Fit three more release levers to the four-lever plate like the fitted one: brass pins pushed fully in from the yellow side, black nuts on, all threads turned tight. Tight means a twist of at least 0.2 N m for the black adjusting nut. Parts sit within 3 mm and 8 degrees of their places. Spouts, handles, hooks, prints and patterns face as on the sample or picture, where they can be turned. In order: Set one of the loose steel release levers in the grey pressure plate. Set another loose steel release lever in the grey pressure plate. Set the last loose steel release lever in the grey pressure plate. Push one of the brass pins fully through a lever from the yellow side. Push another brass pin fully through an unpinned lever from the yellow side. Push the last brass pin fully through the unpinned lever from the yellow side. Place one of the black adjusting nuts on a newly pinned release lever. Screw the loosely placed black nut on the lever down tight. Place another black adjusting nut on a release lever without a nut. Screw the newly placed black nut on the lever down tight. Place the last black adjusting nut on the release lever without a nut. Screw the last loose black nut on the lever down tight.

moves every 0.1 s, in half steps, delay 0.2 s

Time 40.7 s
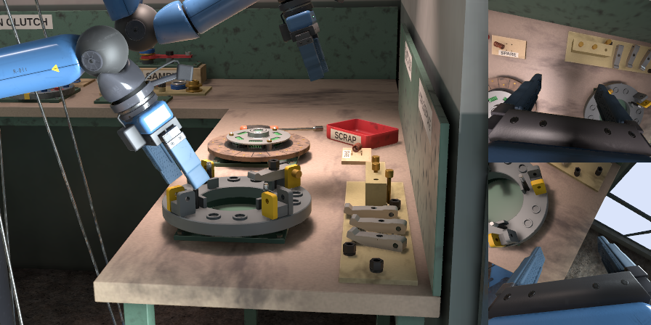C516 R481586535549587506545481413094e377542557 L543566646531595489481495402094e451540654

hold
B501502505
B505507517
B510514533
B514520547
B517525558
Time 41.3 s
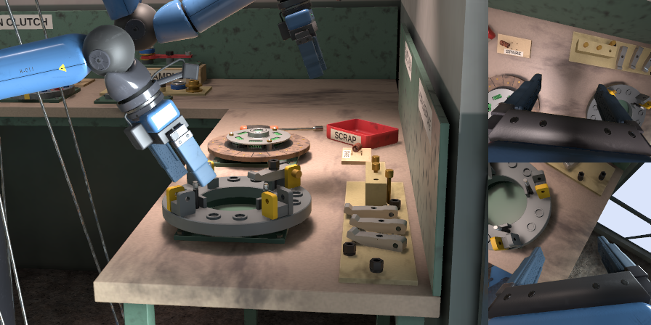C516 R485586539549587508548481414094e379542557 L543565652531594490484495401094e451540656

B519529565
B520530568
B519528566
B516525560
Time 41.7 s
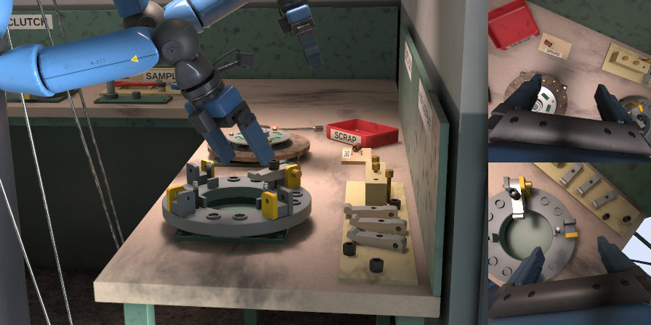C516 R504586563547587516561481423094e398542564 L544566683532595495500495400094e452540674

B513521550
B510515537
B506508521
hold
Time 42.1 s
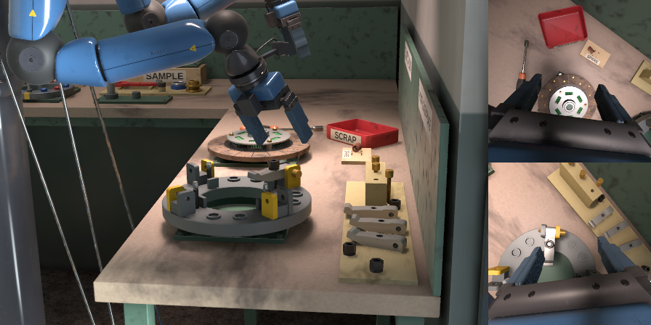C516 R523586597542587524575481437094e417542576 L538566723533595501520494402094e449540693

hold
hold
hold
hold
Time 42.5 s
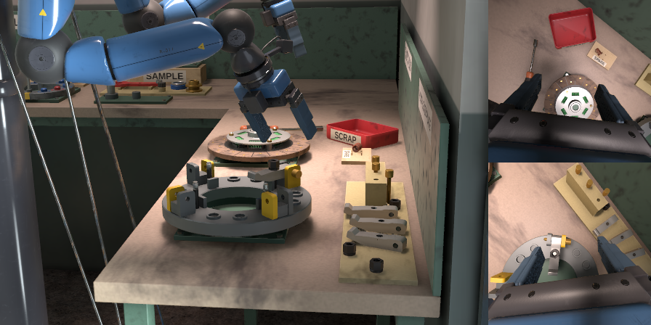C516 R524586601542587525577481439094e420542578 L536566727533595502522494403094e448540697

hold
hold
R500500500
hold
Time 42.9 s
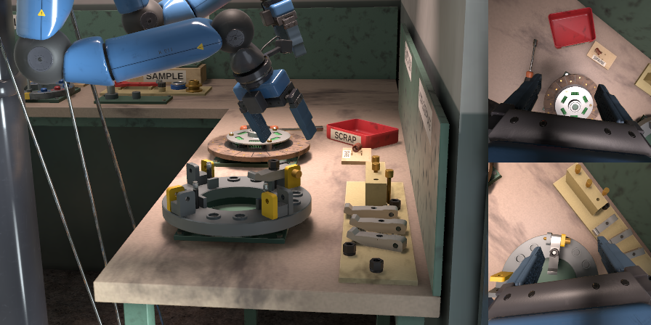C516 R524586601542587525577481439094e420542578 L536566727533595502522495403094e448540697

hold
R505500488496490500497
R516502478487480500490
R525510466480468501500
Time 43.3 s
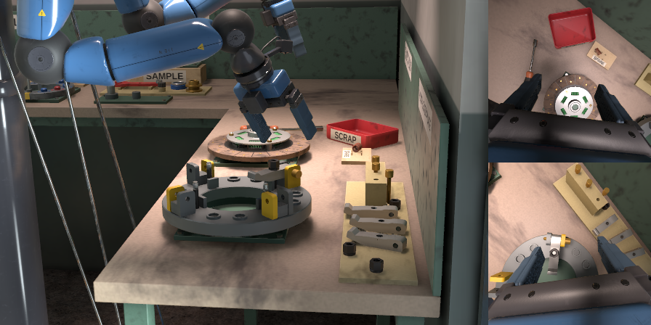C516 R524586600542587526577481439094e420542578 L536566727533595502522495403094e448540697

R531520456476458502482
R535528447471452502500
R536530440470448503486
R538530439467446502500
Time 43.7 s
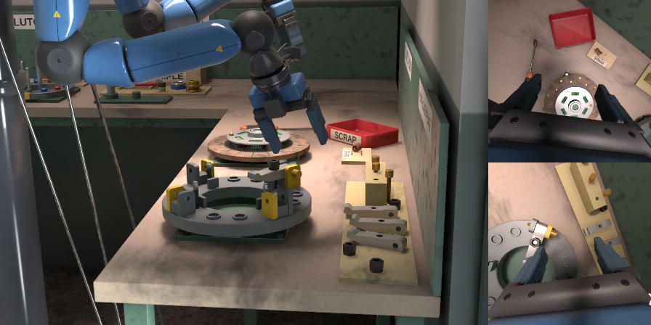C516 R530589592535591522590474466076e428543579 L536566727533595502522495403094e448540697

R539532441467446502492
R539532441467446502500
R539532441467446502492
R540532443467446502500
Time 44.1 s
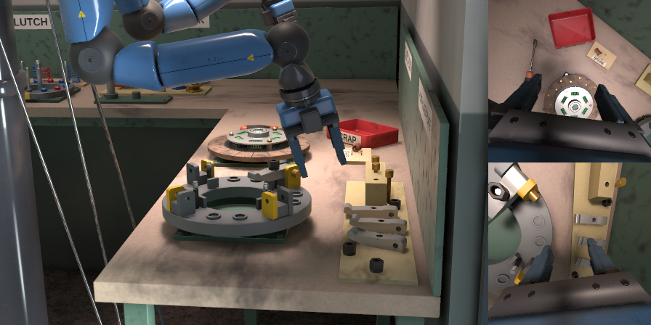C516 R538596580527595513596472506060e442543579 L536566727533595502522495403094e448540697

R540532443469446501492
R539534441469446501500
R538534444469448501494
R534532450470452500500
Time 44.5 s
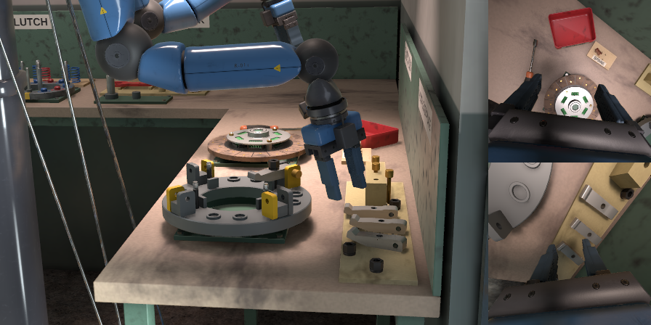C516 R547603567524597500584480551044e454541577 L536566727533595502522495403094e448540697

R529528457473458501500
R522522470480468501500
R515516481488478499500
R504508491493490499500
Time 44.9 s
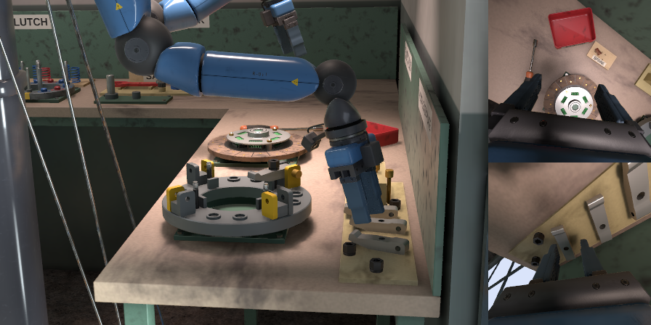C516 R555611555525596486557497582038e462539575 L536566727533595502522495403094e448540697

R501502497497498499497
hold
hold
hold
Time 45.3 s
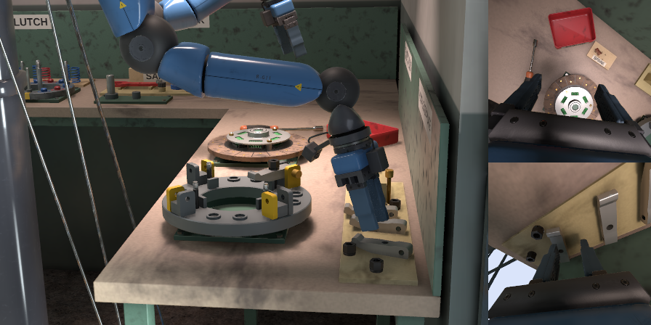C516 R557613553527595484550500586038e464538575 L536566727533595502522495403094e448540697

hold
hold
R499490494
R500482487
R501488477
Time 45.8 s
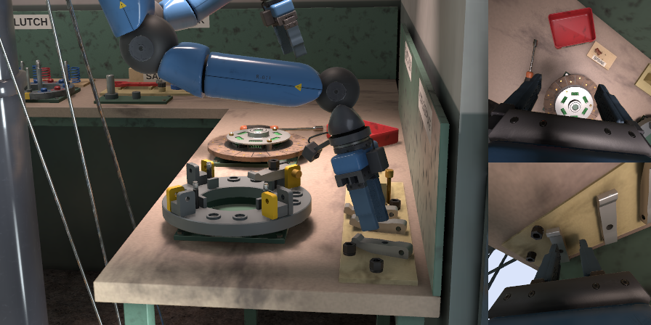C516 R557613553527595484551500586035e464538575 L536566727533595502522495403094e448540697

R502500470
R502510474500498500500
R501512486
R499508494
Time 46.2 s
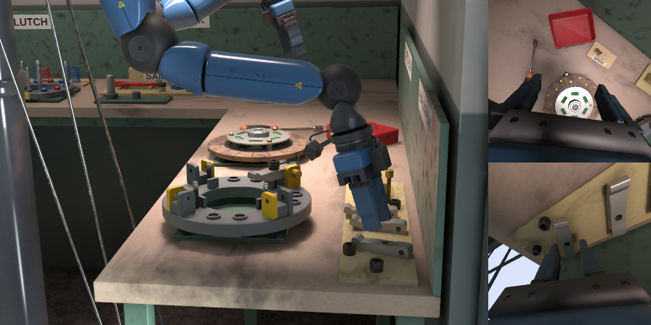C516 R557611548527595484551500586035e465538573 L536566727533595502522495403094e448540697

R500502500
hold
hold
R500508500
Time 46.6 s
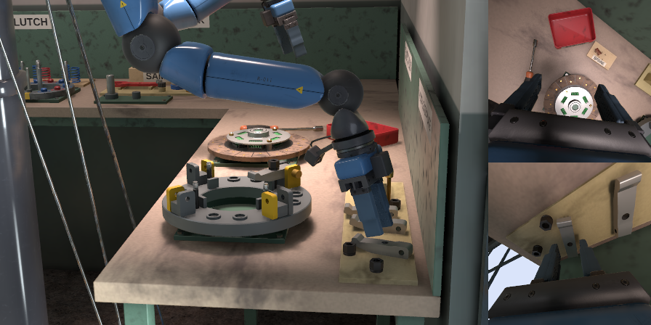C516 R557613547527595485550500587035e466538573 L536566727533595502522495403094e448540697

R500516500
R500522500
R500526500
R500524500
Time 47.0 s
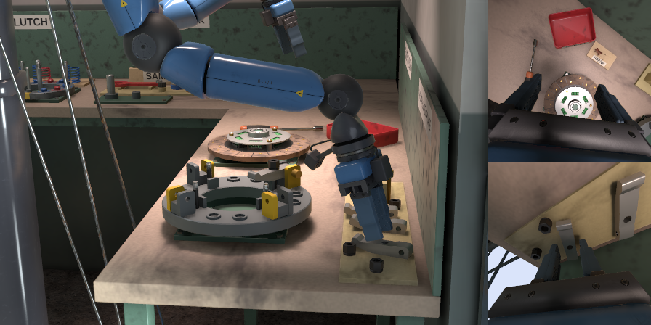C516 R557615547527595484550500587035e466537573 L536566727533595502522495403094e448540697

R500518500
hold
R499502498
R499500498500500500465
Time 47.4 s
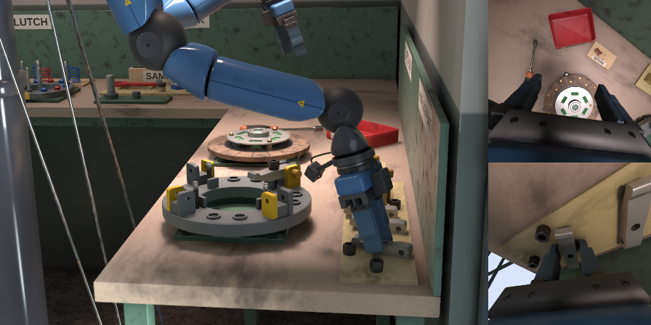C516 R557620547527595484550500587035e468537572 L536566727533595502522495403094e448540697

hold
hold
hold
hold
hold
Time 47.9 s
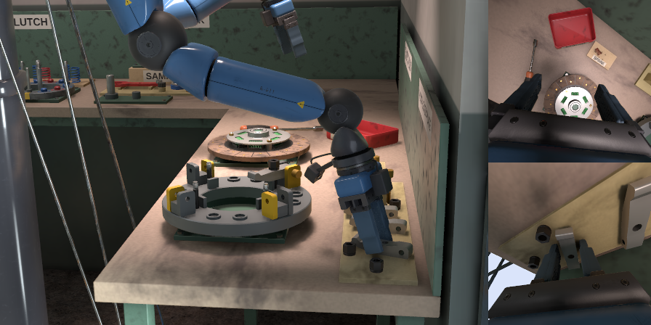C516 R557620547527595484550500587035e468537572 L536566727533595502522495403094e448540697

hold
hold
R498490501
R498476501
R494458506500504500500
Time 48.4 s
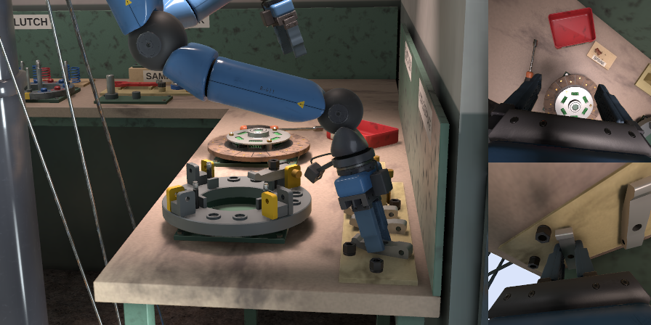C516 R557620547527595484550500587022e468537572 L536566727533595502522495403094e448540697

R482444512500506500500
R462442522500510500500
R445446534500516500500
R436450541500518500500
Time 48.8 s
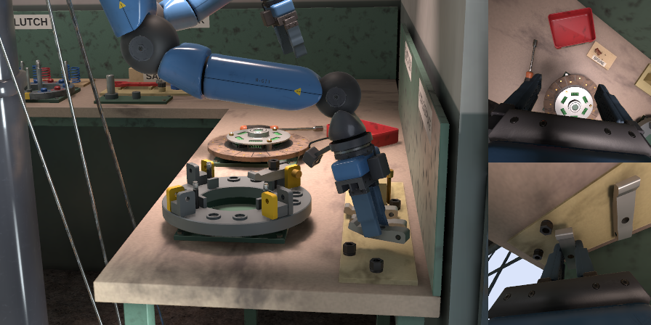C516 R556614548526595484552500586022e463538573 L536566727532595502522495403094e448540697

R430452544500518500500
R429454545500518500500
R429456545500518500500
R427460546500518500500
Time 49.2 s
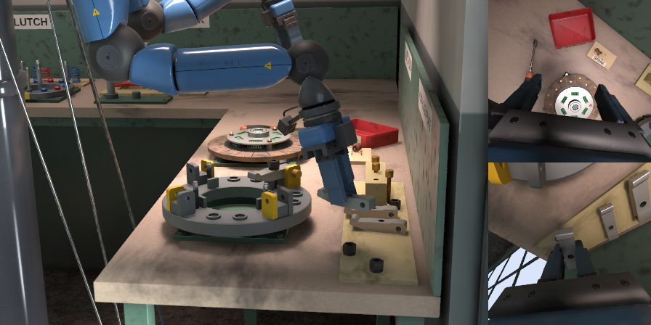C516 R542601556524595481562500578022e448542578 L536566727533595502522495403094e448540697

R425464547500518500500
R423472548500518500500
R426484549500518500500
R439506539500516500500
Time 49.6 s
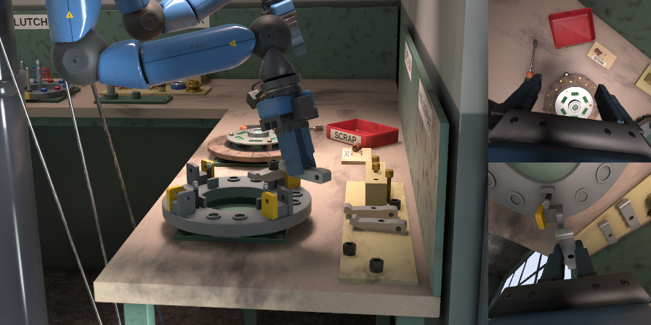C516 R525592566521595477573500569022e433543579 L536566727533595502522495403094e448540697

R456526528500512500500
R476530515501508502500
R491524505
R498514501
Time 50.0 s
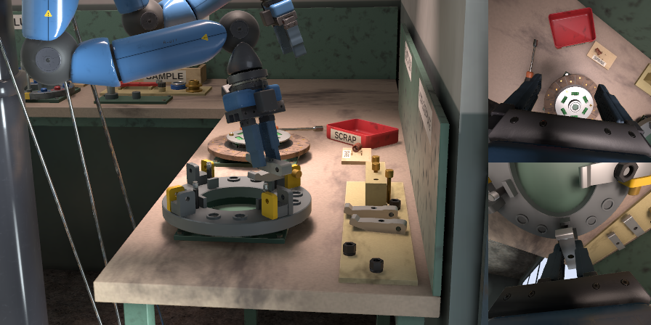C516 R513592574519595475580500560022e422542578 L536566727533595502522495403094e448540697

hold
hold
hold
hold
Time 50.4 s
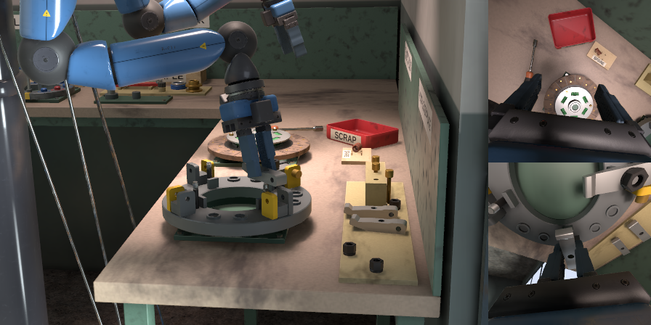C516 R511597575518595475581500559022e421542577 L536566727533595502522495403094e448540697

hold
R500502500
R500506500
R500508500
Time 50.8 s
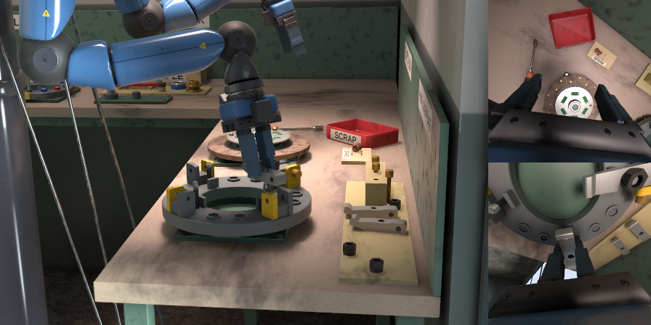C516 R511596575518595475581500559022e421542577 L536566727533595502522495403094e448540697

R498508501
R498508501
R500508500
R500508500
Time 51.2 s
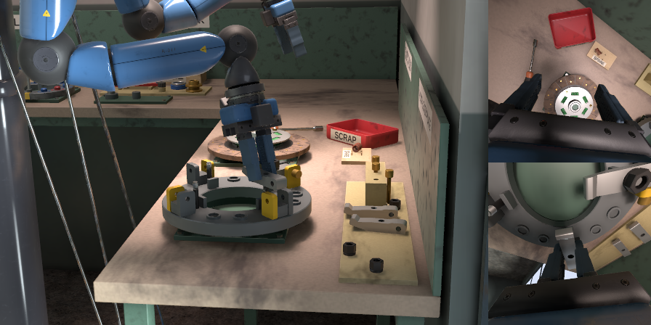C516 R511598575518595475581500559022e421542577 L536566727533595502522495403094e448540697

R500508500
R498508501
R498508501
R500508500
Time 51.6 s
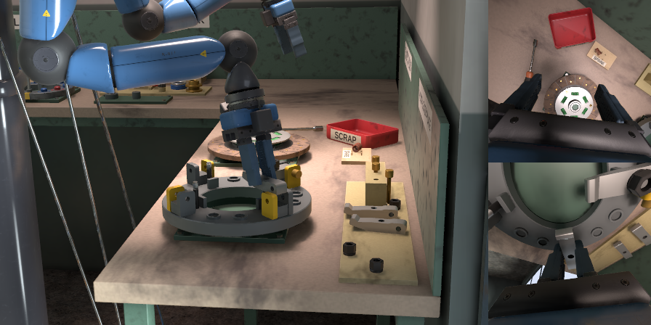C516 R511601575518595475581500559022e421542577 L536566727533595502522495403094e448540697

R500508500
R500508500
R498508501
R500508500
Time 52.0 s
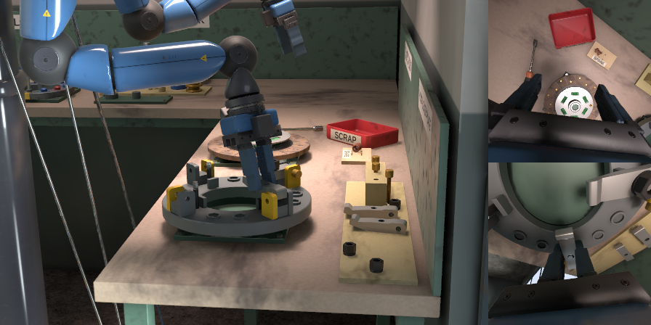C516 R511603575518595475581500559022e421542577 L536566727533595502522495403094e448540697

R500508500
hold
R498500501
hold
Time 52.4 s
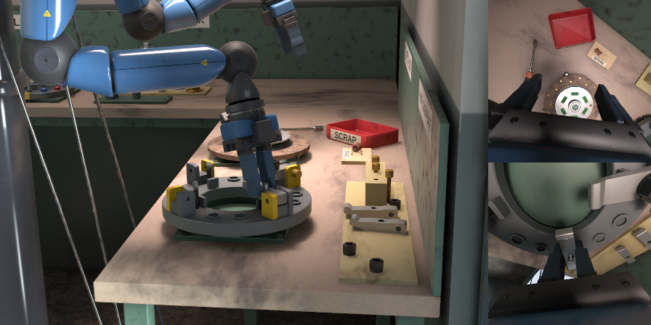C516 R511605575518595475581500559022e422542577 L536566727533595502522495403094e448540697

hold
R499500498500500500514
hold
hold
hold
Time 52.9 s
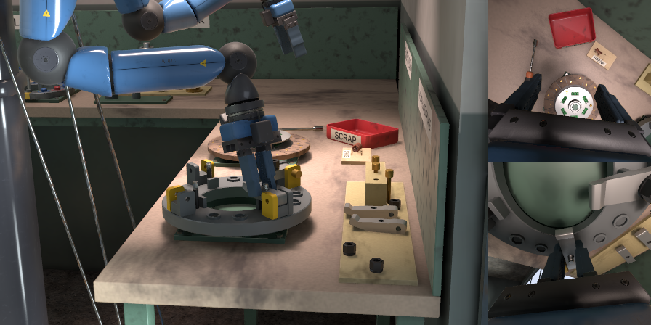C516 R511605575518595475581500559022e421542577 L536566727533595502522495403094e448540697

hold
hold
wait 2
R500488500
R501474502
